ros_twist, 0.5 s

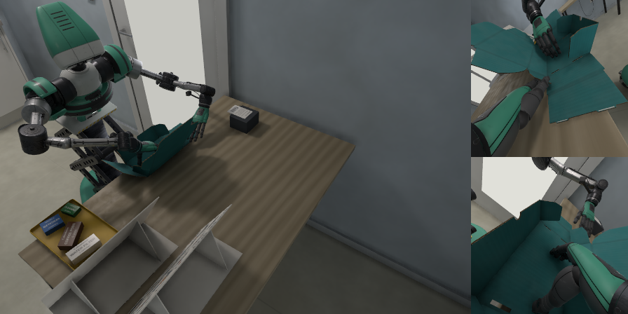R 515 -54 835, 2 2 -100, 1 100 2, 96, tips 15 -10 123, 21 106 124, 4 107 125, -13 107 121, -28 105 102. L 573 239 826, 2 -10 -99, -24 96 -10, 29, tips 55 -104 74, 26 -143 97, 4 -153 102, -17 -144 98, -40 -123 85. Base. Camera 1517 -763 1931, -42 59 -69, 82 57 -1

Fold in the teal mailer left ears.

right_twist: {linear: {x: 0.000, y: 0.000, z: 0.000}, angular: {x: 0.00, y: 0.00, z: 0.00}}
right_gripper: {position: 0.096}
right_thumb: {thumb_x: 0.000, thumb_y: 0.000, thumb_z: 0.000}
right_index: {index_x: 0.000, index_y: 0.000, index_z: 0.000}
right_middle: {middle_x: 0.000, middle_y: 0.000, middle_z: 0.000}
right_ring: {ring_x: 0.000, ring_y: 0.000, ring_z: 0.000}
right_little: {little_x: 0.000, little_y: 0.000, little_z: 0.000}
left_twist: {linear: {x: -0.080, y: -0.041, z: 0.004}, angular: {x: 0.03, y: 0.01, z: -0.16}}
left_gripper: {position: 0.029}
left_thumb: {thumb_x: 0.000, thumb_y: 0.000, thumb_z: 0.000}
left_index: {index_x: 0.000, index_y: 0.000, index_z: 0.000}
left_middle: {middle_x: 0.000, middle_y: 0.000, middle_z: 0.000}
left_ring: {ring_x: 0.000, ring_y: 0.000, ring_z: 0.000}
left_little: {little_x: 0.000, little_y: 0.000, little_z: 0.000}
cmd_vel: {linear: {x: 0.000, y: 0.000}, angular: {z: 0.000}}
